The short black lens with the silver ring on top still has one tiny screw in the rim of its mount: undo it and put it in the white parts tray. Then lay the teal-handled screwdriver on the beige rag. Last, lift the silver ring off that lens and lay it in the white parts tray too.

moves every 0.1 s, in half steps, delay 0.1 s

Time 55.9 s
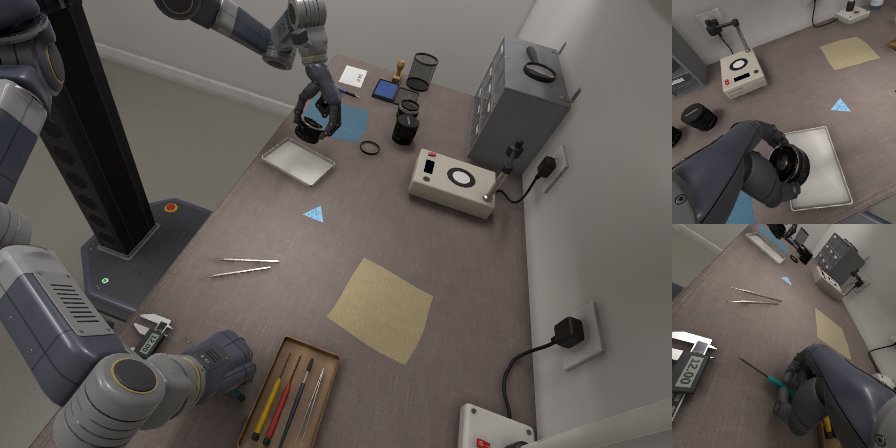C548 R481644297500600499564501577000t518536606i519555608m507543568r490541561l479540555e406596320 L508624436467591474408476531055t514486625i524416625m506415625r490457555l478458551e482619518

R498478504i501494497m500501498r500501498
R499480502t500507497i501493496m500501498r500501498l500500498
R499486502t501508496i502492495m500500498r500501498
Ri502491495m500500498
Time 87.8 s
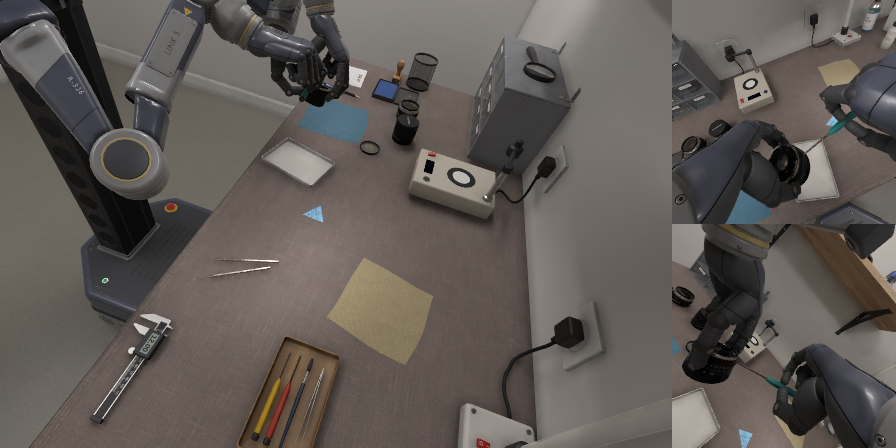C548 R505591411542589481590457501000t518536607i519554608m507546563r490543556l478542551e442596354 L508599436467591474408476531055t515486625i524417625m505416625r490457555l478458551e482594518

Ri501494496
Rt501506497
hold
Lt505459487m501522494
hold
Rt501507496i501493495
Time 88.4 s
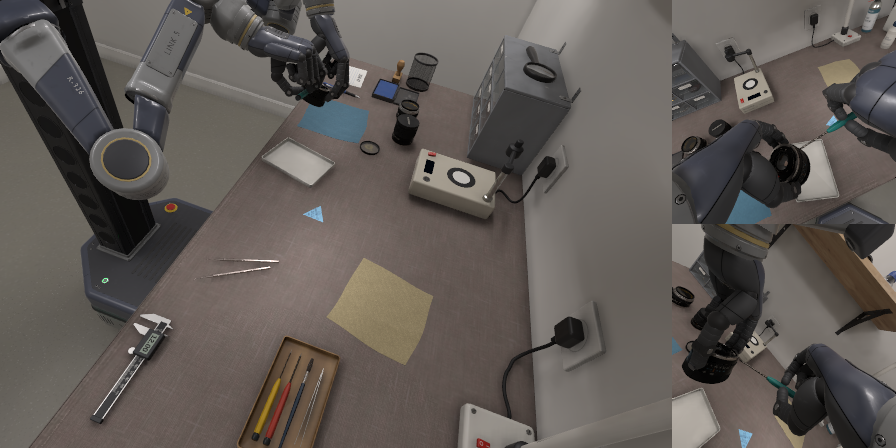C548 R505591411542589481590457501000t518536607i519554608m507546563r490543556l478542551e442596354 L508599436467591474408476531055t516486625i524417625m506416625r490457555l478458551e482594518

R497498499498500501500t502508496i502493495
R497498499496498501500
R496500500494496502500t501508496
R496500501i501492495
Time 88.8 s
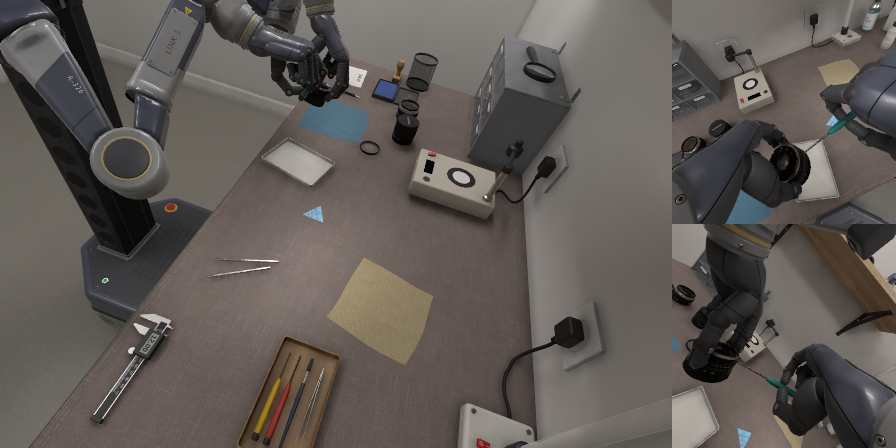C548 R504591411541589480591458503000t518536607i520554608m507546563r490543556l478542551e442595354 L508599436467591474408476531055t516486625i524417625m507416625r490457555l478458551e482594518

R498498501498498501500i500492495
R499498503
hold
R499500503
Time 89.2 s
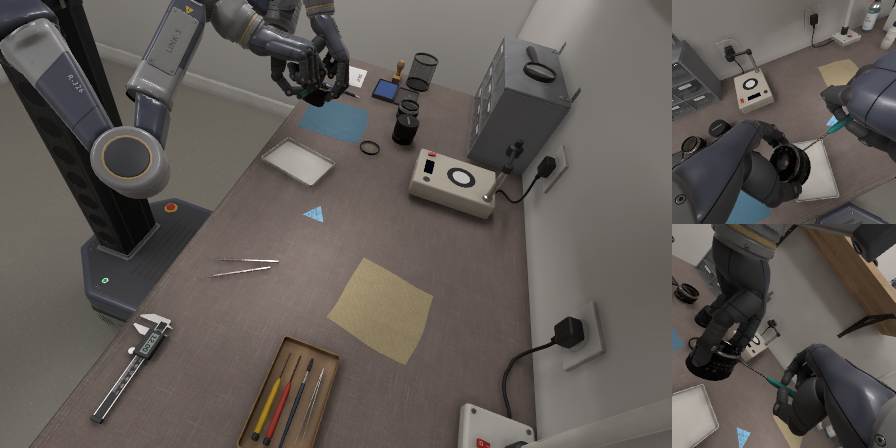C548 R505591411541589479591459504000t518536607i519554608m507546563r490543556l478542551e442595354 L508599436467591474408476531055t516486625i524417625m507416625r490457555l478458551e482594518

R498500501
hold
hold
hold
R500500500
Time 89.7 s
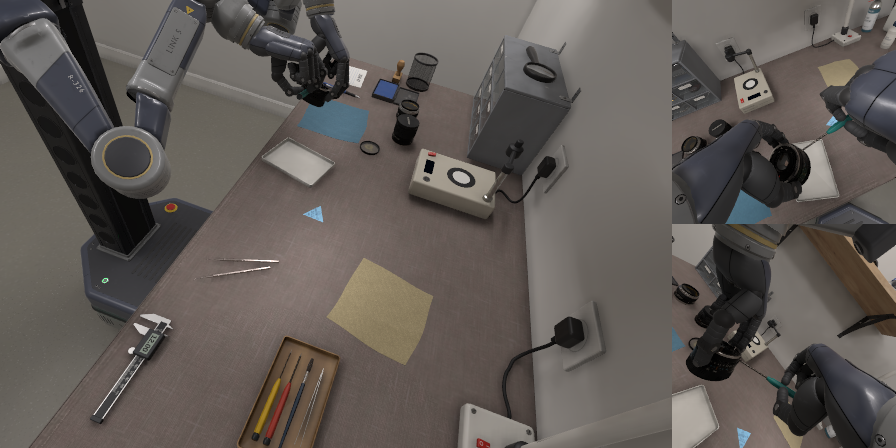C548 R505591411541589479591459504000t518536607i519554608m507546563r490543556l478542551e442595355 L508599436467591474408476531055t516486625i524417625m507416625r490457555l478458551e482594518

hold
hold
hold
R496498501
hold
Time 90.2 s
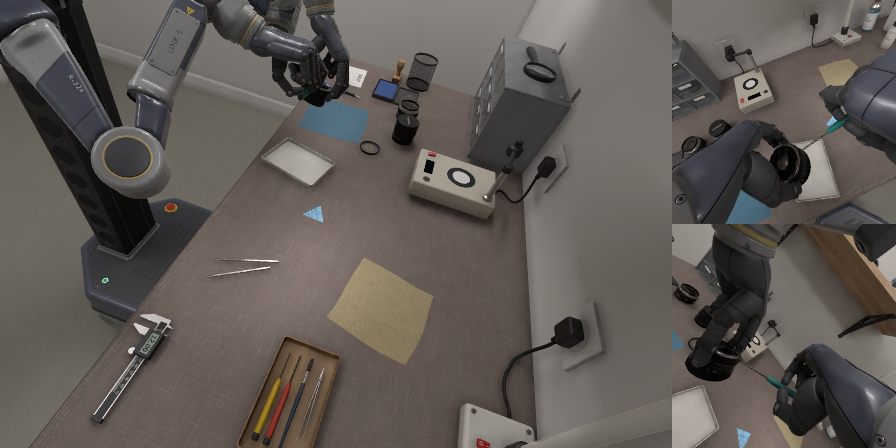C548 R505591411541589479591459504000t518536607i519554608m507546563r490543556l478542551e442595355 L508599437467591474408476531055t516486625i524417625m507416625r490457555l478458551e482594518

R498498501
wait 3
R498500501
hold
hold
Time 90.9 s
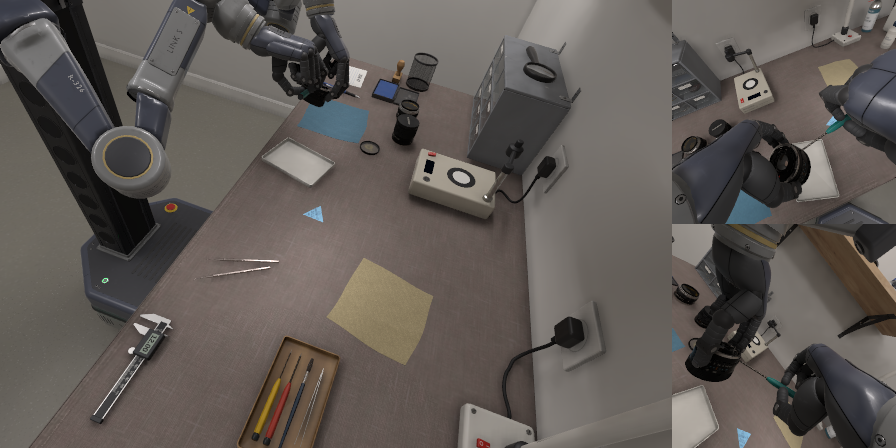C548 R505591411541589479591459504000t518536607i519554608m507546563r490543556l478542551e442595355 L508599437467591474408476531055t516486625i524417625m506416625r490457555l478458551e482594518

R498498501
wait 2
R498500501
hold
R497498499
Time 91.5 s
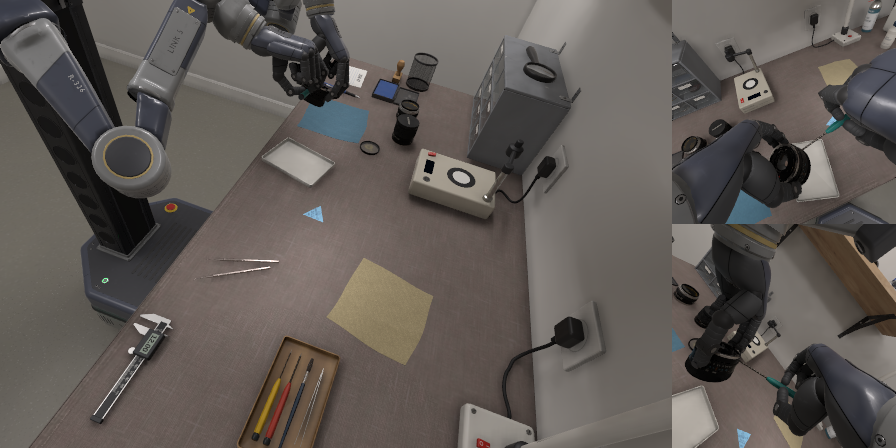C548 R505591411541589479591459504000t518536607i519554608m507546563r490543556l478542551e443595355 L508599437467591474408476531055t516486625i524417625m506416625r490457555l478458551e482594518

R497498497
R496498495
R496498495
hold
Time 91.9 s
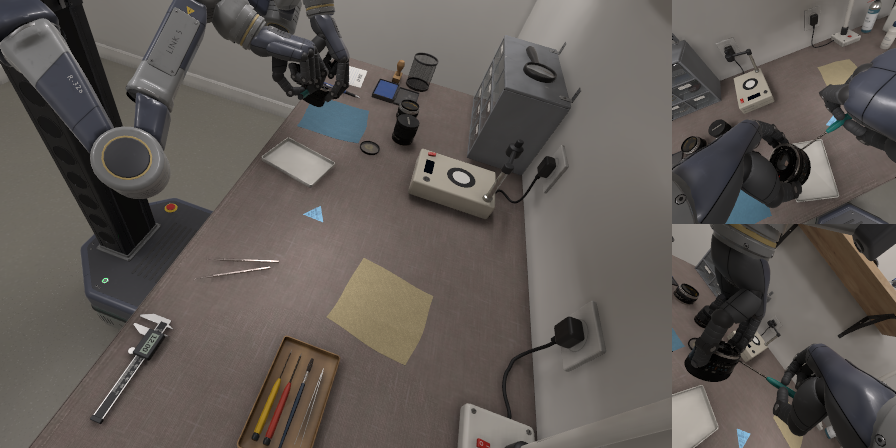C548 R505591411541589479591459504000t518536607i519554608m507546563r490543556l478542551e442595354 L508599436467591474408476531055t516486625i524417625m507416625r490457555l478458551e482594518

hold
R498498501 Lt502459487
hold
R499500503
hold
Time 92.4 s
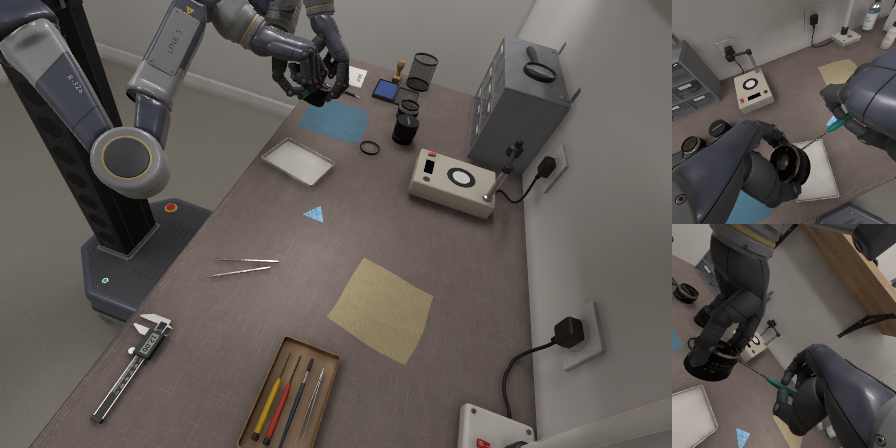C548 R505591411541589479591459504000t518536607i519554608m507546563r490543556l478542551e442595354 L508599436467591474408476531055t515486625i524417625m507416625r490457555l478458551e482594518

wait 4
R496498501
hold
hold
R498500501
hold
hold
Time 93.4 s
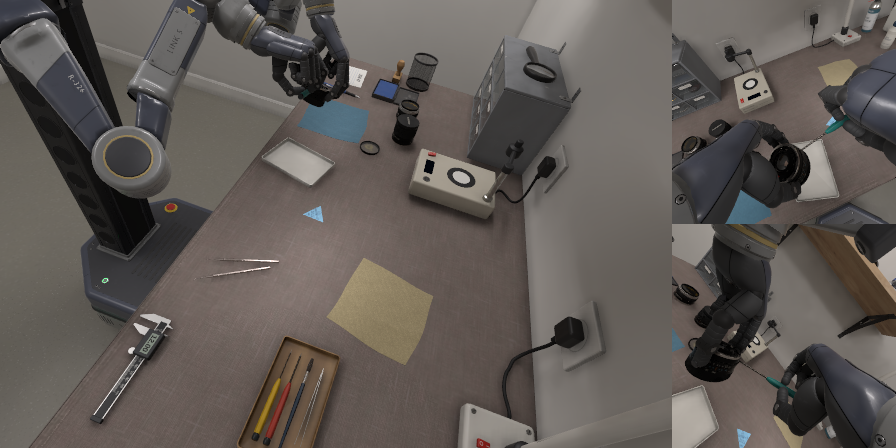C548 R505591411541589479591459504000t518536607i519554608m507546563r490543556l478542551e442595355 L508599436467591474408476531055t515486625i524417625m507416625r490457555l478458551e482594518

Lt505459487
hold
hold
hold
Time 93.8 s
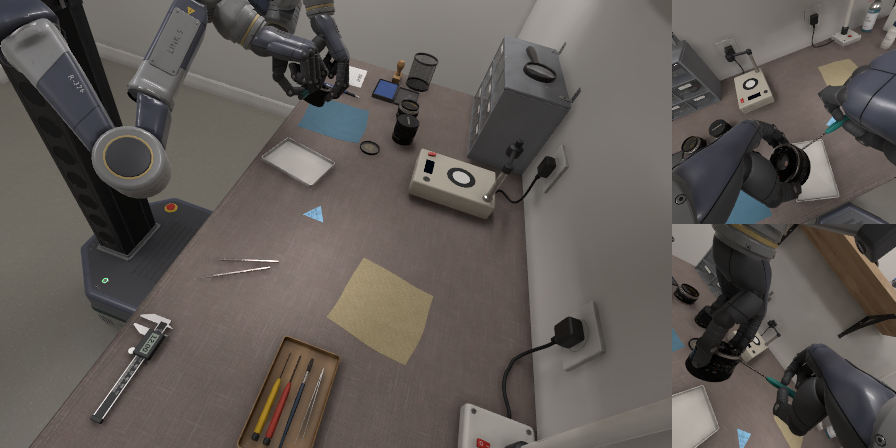C548 R505591411541589479591459504000t518536607i519554608m507546563r490543556l478542551e442595355 L508599437467591474408476531055t516486625i524417625m507416625r490457555l478458551e482594518

hold
R498498501
hold
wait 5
R496500501496496484500
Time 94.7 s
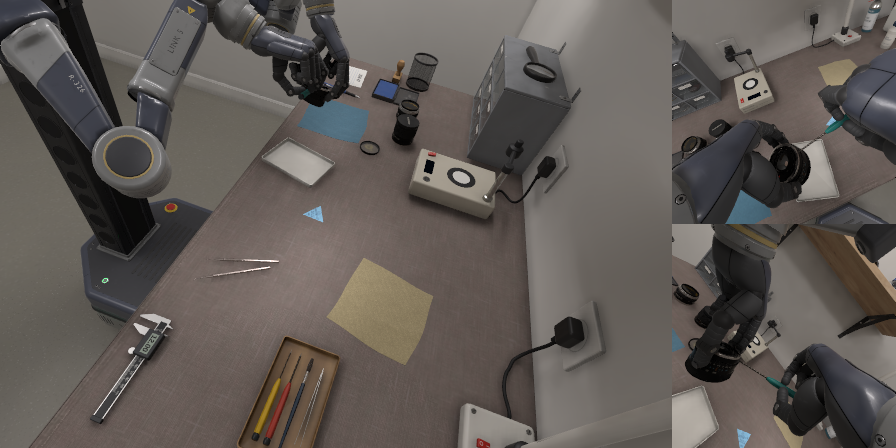C548 R505591411541589479591459504000t518536607i519554608m507546563r490543556l478542551e443595355 L508599437467591474408476531055t516486625i524417625m507416625r490457555l478458551e482594518

R494500502492490469500e465518471
R492500501492486464500
R494500500492486464500
R494500500492488464500
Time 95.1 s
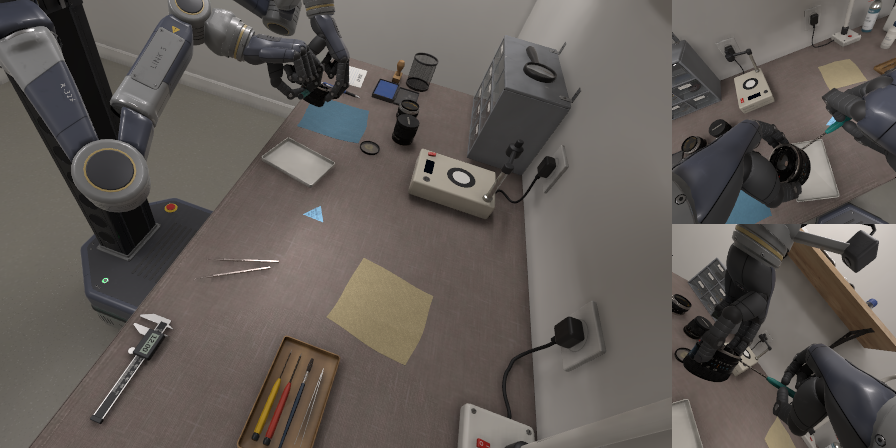C548 R505590412564574479577438515000t518536607i519554608m507546563r490543556l478542551e433600348 L508599436467591474408476531055t516486625i524417625m507416625r490457555l478458551e482594518

R494502500490488465500e445518470
R496502501490486465500
R496502501492486464500
R496502500492488464500e448512478
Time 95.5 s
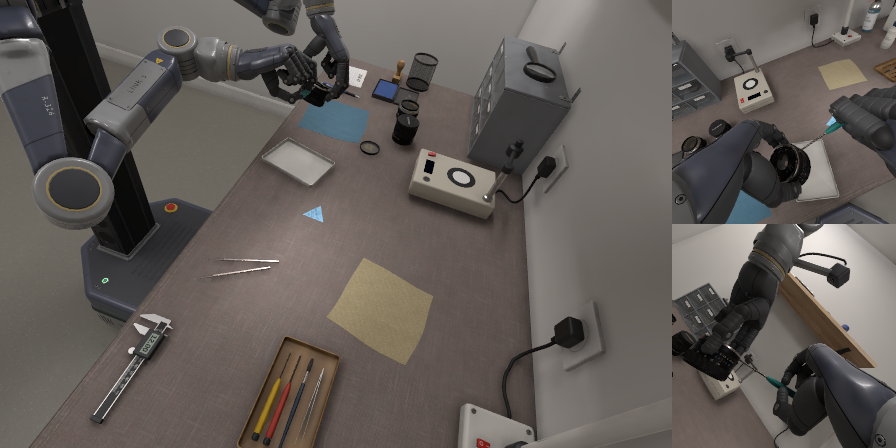C548 R505590412583553482556421526000t518536607i519554608m507546563r490543556l478542551e421604342 L508599437467591474408476531055t516486625i524417625m507416625r490457555l478458551e482594518

R496502500492488464500
R496502500492486464500
R496502501490486465500
R496502501490488465500e483492485
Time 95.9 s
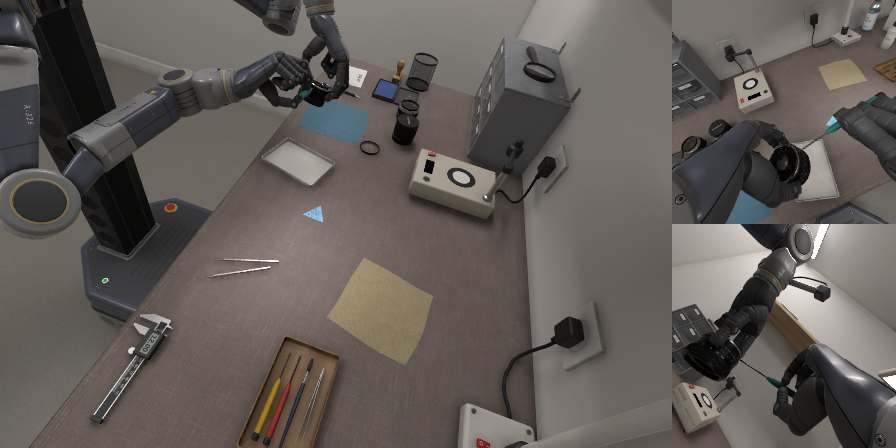C548 R505590412595528489531412535000t518536607i519554608m507546563r490543556l478542551e411605339 L508599436467591474408476531055t516486625i524417625m507416625r490457555l478458551e482594518

R496502500492488464500
R496500501492486464500
R498500501490486465500
R498500501492488464500
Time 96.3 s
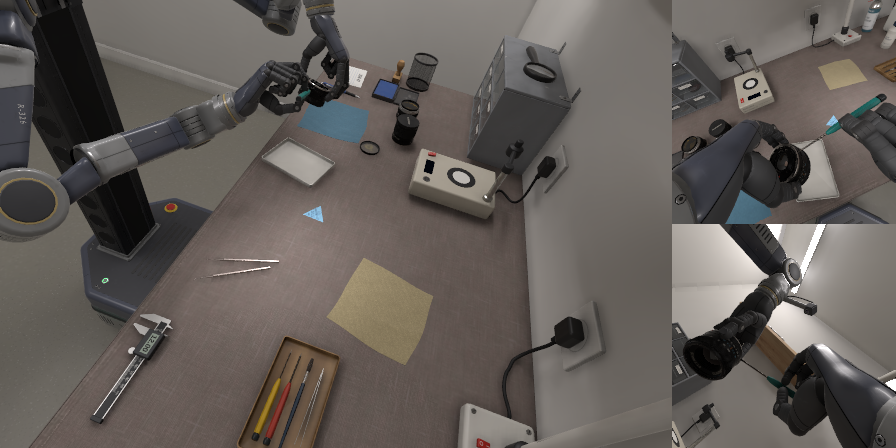C548 R505590412600502497503410543000t518536607i519554608m507546563r490543556l478542551e412601336 L508600437467591474408476531055t516486625i524417625m507416625r490457555l478458551e482594518

R498500501491488462500
R498500501491486462500
R496500501493488466500
R496498501496492478500
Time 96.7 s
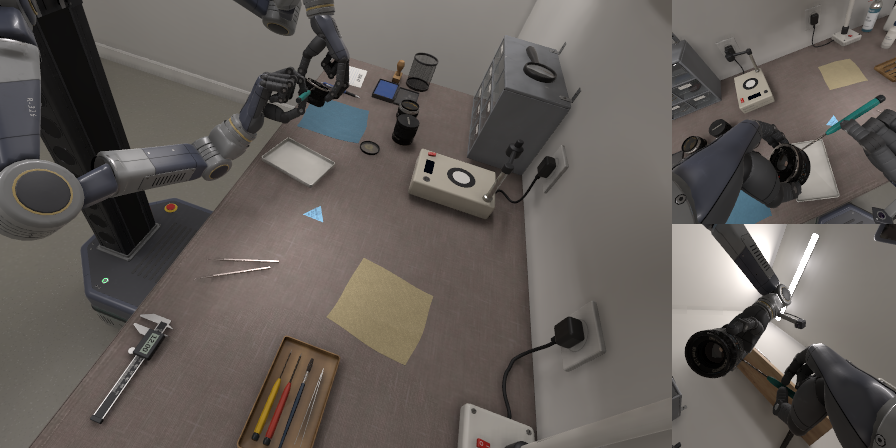C548 R505590412597477508476415547000t518536607i519554608m507546563r490543556l478542551e418598336 L508600437467591474408476531055t515486625i524417625m507416625r490457555l478458551e482594518

hold
hold
R499494503
hold
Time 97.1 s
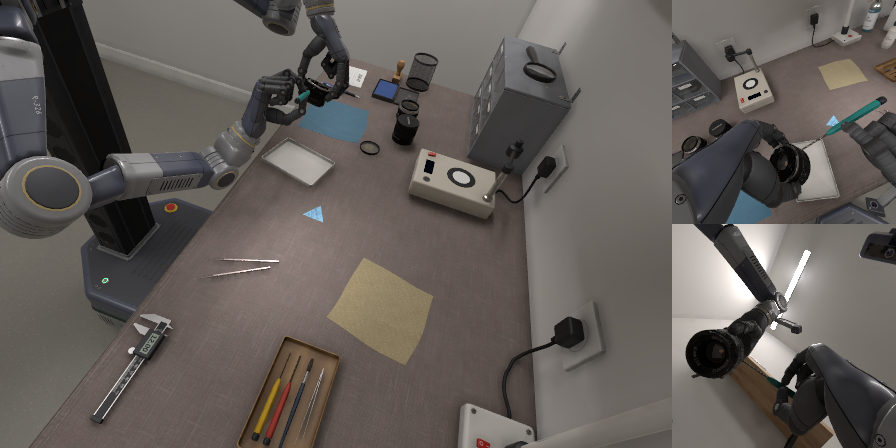C548 R504590412596473510472416547000t518536607i519554608m507546563r490543556l478542551e419597336 L508600437467591474408476531055t515486625i524417625m506416625r490457555l478458551e482594518

Rt500508496
hold
R498494501
R497494499
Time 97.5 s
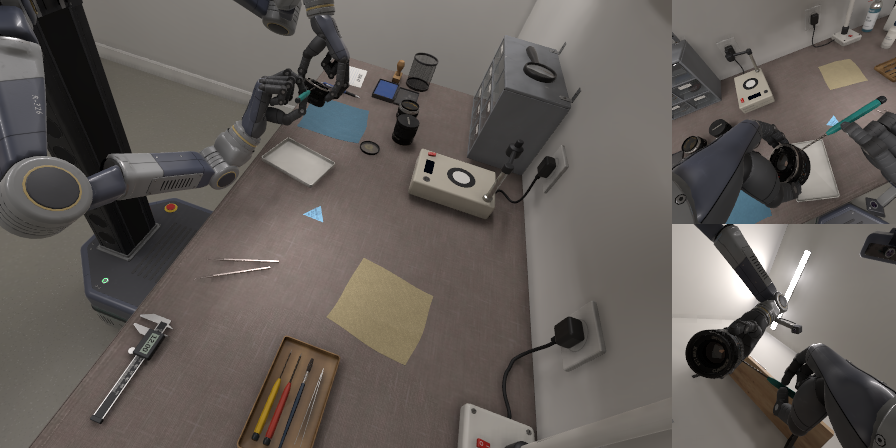C548 R505590413596474510472416547000t518536607i519554608m507546563r490543556l478542551e419597336 L508600437467591474408476531055t516486625i524417625m506416625r490457555l478458551e482594518

R499494496
R498492494
hold
R499494496501504502500
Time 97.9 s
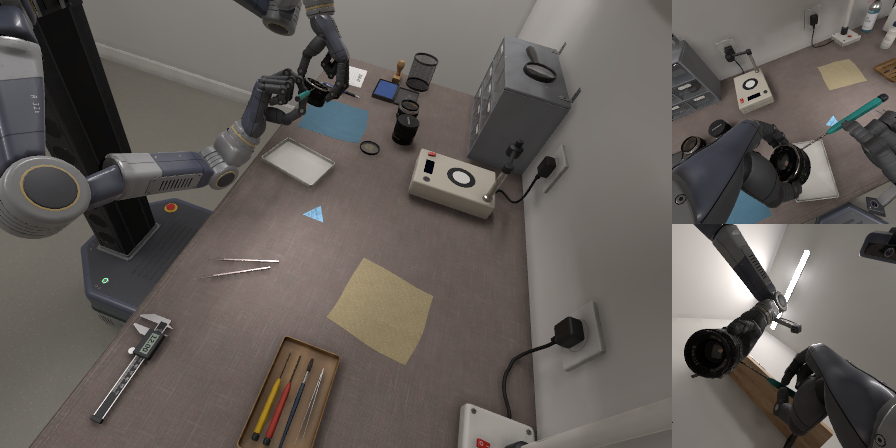C548 R504589412596473509472416547000t517536607i519554608m507546563r490543556l478542551e419597335 L508599436467591474408476531055t516486625i524417625m507416625r490457555l478458551e482594518

R499494496506510519500
R499492496509516539500
R497492499512520551500
R497492499514522557500e444552520
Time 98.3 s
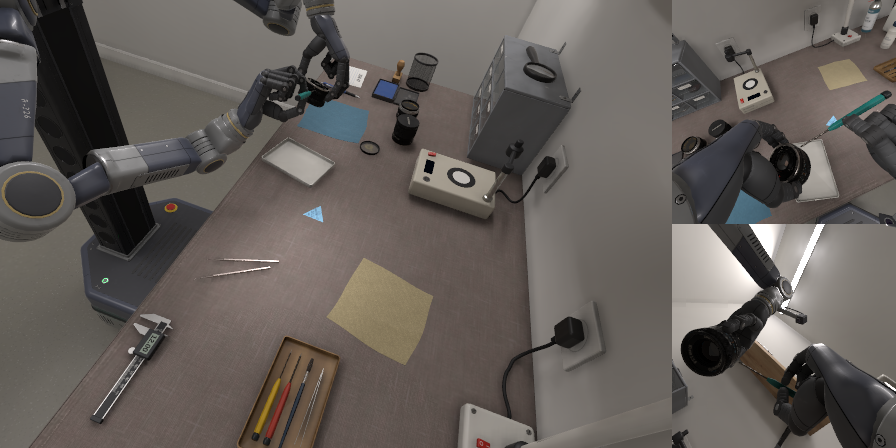C548 R505589411600499498500410543000t517536607i519554608m507546563r490543556l478542551e411601335 L508599436467591474408476531055t516486625i524417625m507416625r490457555l478458551e482594518

R499492498514520557500e450570546
R500490500513518553500e473570561
R500492500513518549500e517540549
R501496502511518549500
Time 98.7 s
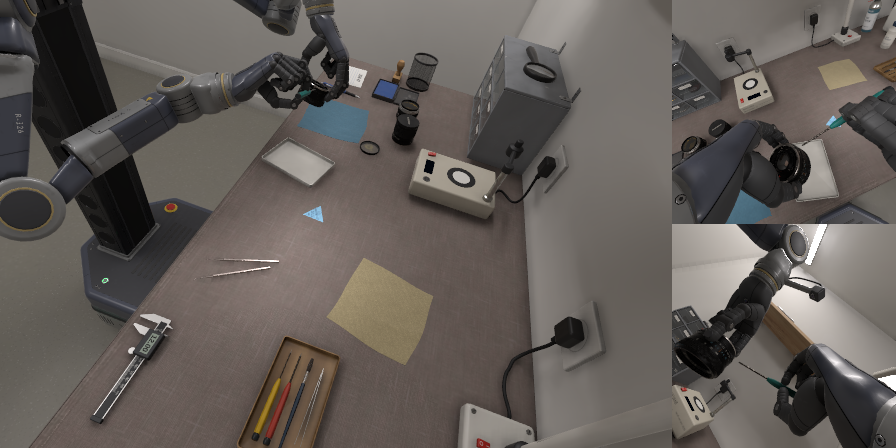C548 R505588410591539485542414530000t517536607i519554608m507546563r490543556l478542551e406613345 L508599436467591474408476531055t517486625i524417625m507416625r490457555l478458551e482594518

R504500500512520556500
R504500500515522565500e625464538
R503500503515524569500
R501498504513520559500
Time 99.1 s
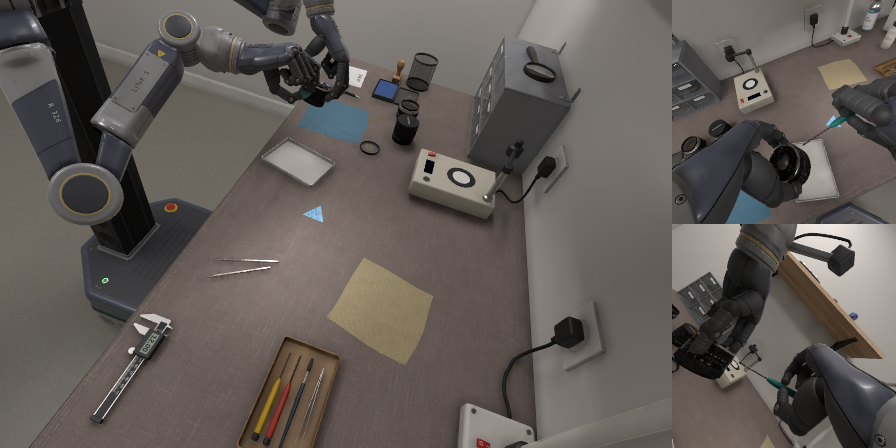C548 R506590409560577479580441513000t517536607i519554608m507546563r490543556l478542551e431607354 L508599436467591474408476531055t517486625i524417625m507416625r490457555l478458551e482594518

R499496503512516545500
R496498501505510524500
Lt502459487m499522494
R498500501
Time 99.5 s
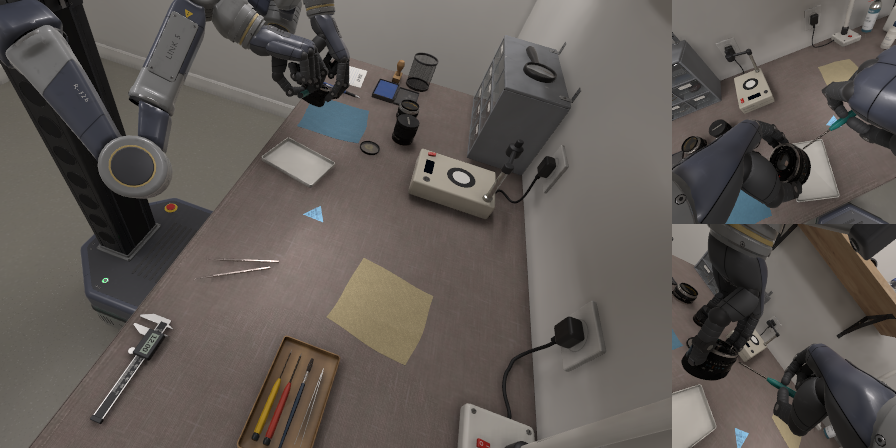C548 R505590410541589479591459504000t517536607i519554608m507546563r490543556l478542551e441601359 L508599437467591474408476531055t516486625i524417625m506416625r490457555l478458551e482594518

hold
hold
R498500501
hold
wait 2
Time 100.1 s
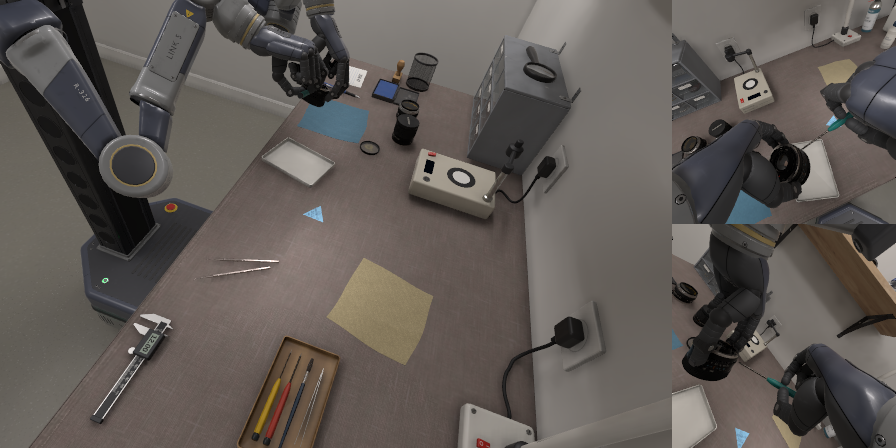C548 R505590411541589479591459504000t517536607i519554608m507546563r490543556l478542551e441601359 L508599436467591474408476531055t516486625i524417625m505416625r490457555l478458551e482594518

R496498500504500499500
R496498500506500498500
R496500500506500498500
R496500500506502498500
hold
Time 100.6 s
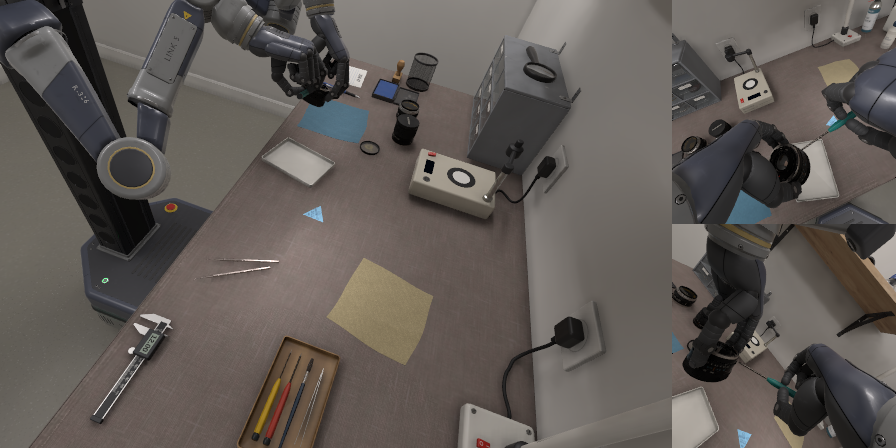C548 R505591411542589482591458502000t517536607i519554608m507546563r490543556l478542551e439603359 L508599436467591474408476531055t516486625i524417625m505416625r490457555l478458551e482594518

R499500503
Re500496496
R499500503
R498500501
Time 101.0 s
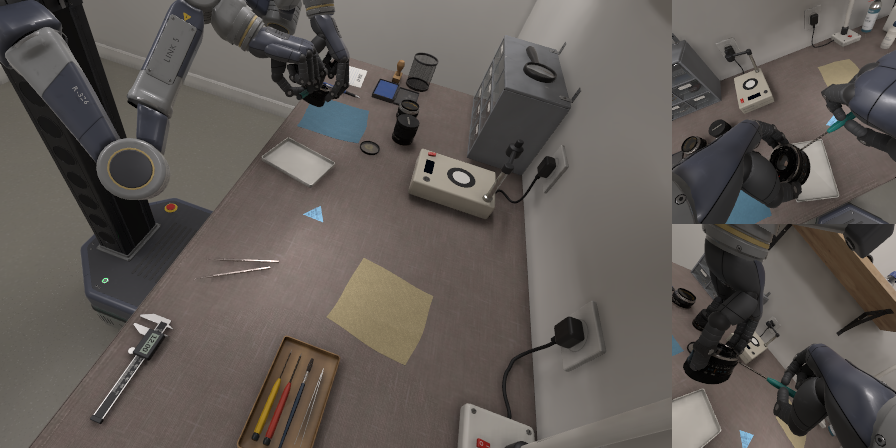C548 R505591411542589482590457501000t517536607i519554608m507546563r490543556l478542551e440602359 L508599436467591474408476531055t516486625i524417625m505416625r490457555l478458551e482594518

hold
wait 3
R496498500
R496498501
hold
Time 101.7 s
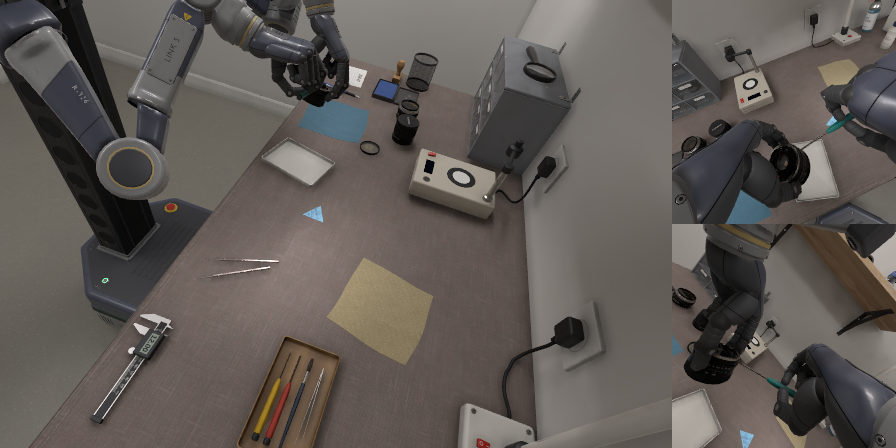C548 R505591411542589482590457501000t517536607i519554608m507546563r490543556l478542551e440602359 L508599436467591474408476531055t516486625i524417625m505416625r490457555l478458551e482594518

R498500501
hold
R496500501 Lt501459487m501522494
hold
hold
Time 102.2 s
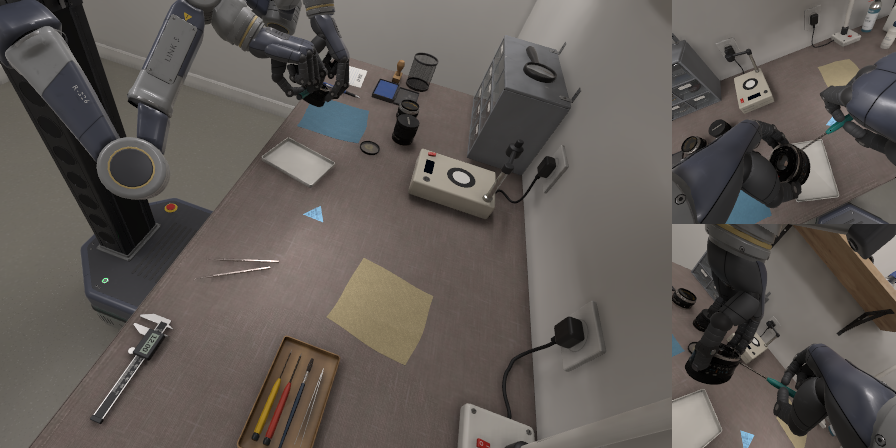C548 R505591412542589482590457501000t517536607i519554608m507546563r490543556l478542551e440602360 L508599436467591474408476531055t514486624i524417625m506416625r490457555l478458551e482594518

R498498501
Lt505459487
hold
hold
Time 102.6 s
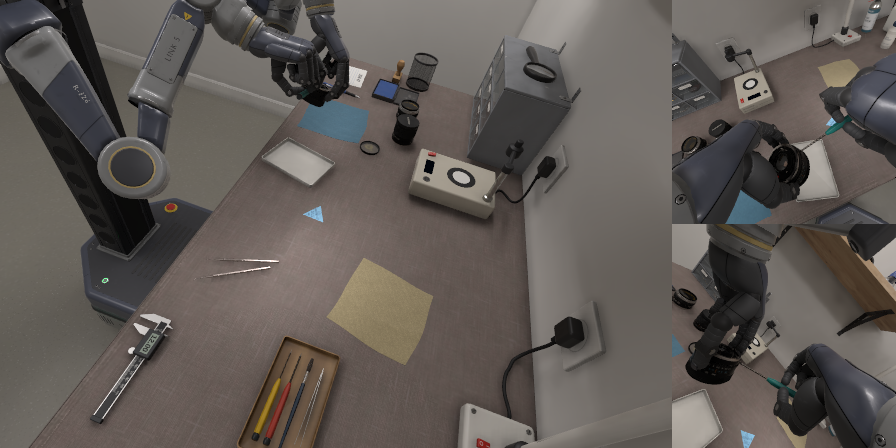C548 R505591412542589482590457501000t517536607i519554608m507546563r490543556l478542551e440602360 L508599436467591474408476531055t513486624i524417625m506416625r490457555l478458551e482594518

R497498499
R497498497
R496496495 Lt506458487
R496496495
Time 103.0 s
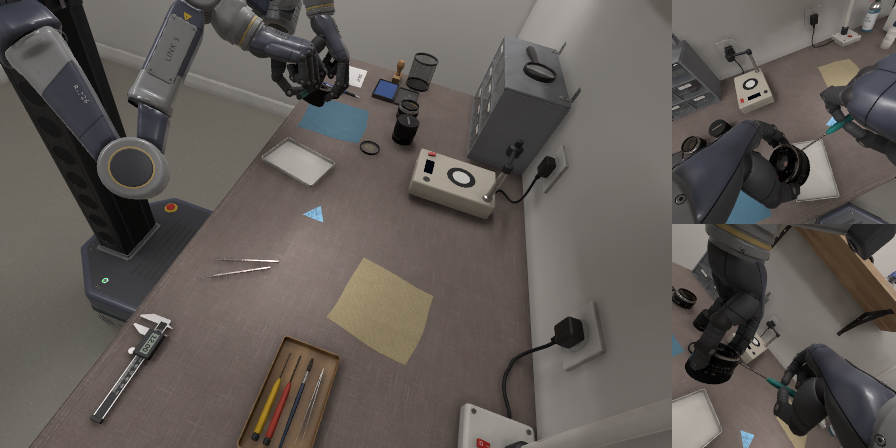C548 R505591411542589483590457501000t517536607i519554608m507546563r490543556l478542551e440602359 L508599436467591474408476531055t514486624i524417625m506416625r490457555l478458551e482594518

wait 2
R498500501
hold
R497500503
hold
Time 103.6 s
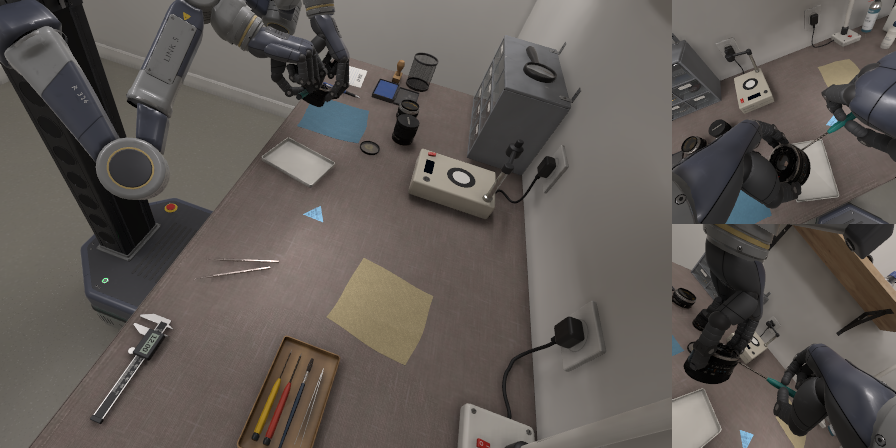C548 R505591411542589482590457501000t517536607i519554608m507546563r490543556l478542551e440602359 L508599436467591474408476531055t515486624i524417625m506416625r490457555l478458551e482594518

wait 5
R498500501
hold
hold
R498498501
hold
hold
hold
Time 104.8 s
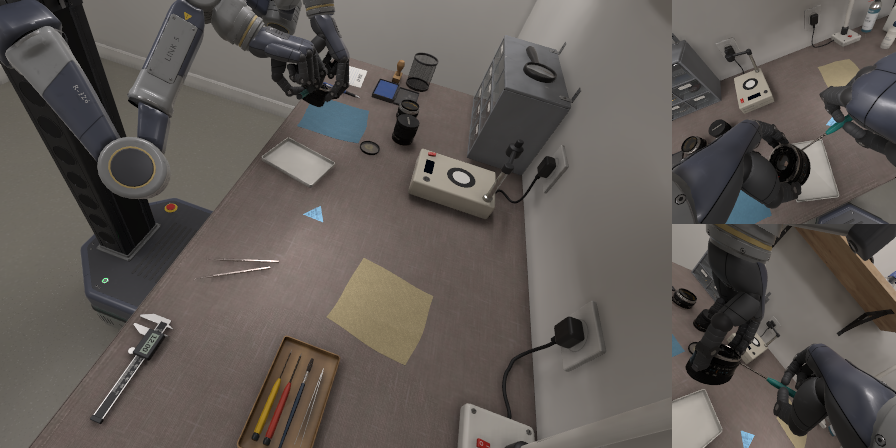C548 R505591412542589482590457501000t517536607i519554608m507546563r490543556l478542551e440602360 L508599436467591474408476531055t515486624i524417625m506416625r490457555l478458551e482594518

hold
hold
R496500501
hold
hold
R498498501
Lt506458487
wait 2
